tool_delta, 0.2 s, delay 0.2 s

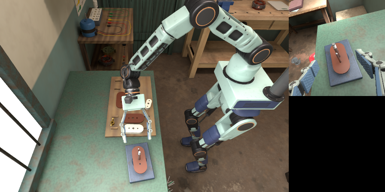R -7 683 350, 13 65 -75, -99 3 -15, 92. Base. Camera 814, 3 76 65, 100 -3 0

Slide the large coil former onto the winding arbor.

R422501450490491509520 B500500500
